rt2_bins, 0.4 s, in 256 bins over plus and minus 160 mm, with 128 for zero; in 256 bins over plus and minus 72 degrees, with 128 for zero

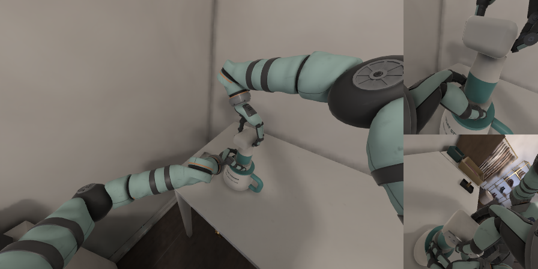R 550 -155 235, 0 0 -100, -83 -56 0, 52, tips 11 7 105, 18 70 106, 3 72 105. L 544 -152 118, 0 -87 -50, -100 0 0, 60, tips 12 -6 105, 20 -78 107, 6 -78 105. Base. Head 0 26. Camera 201 2 522, 78 0 -62, 0 -100 0

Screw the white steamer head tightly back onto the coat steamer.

0 129 126 128 129 128 45 139 129 129 128 128 128 128 128 128 128 128 128 128 128 128 128 113 128 128 128 128 128 128 128 128 128 128 128 128 128 128
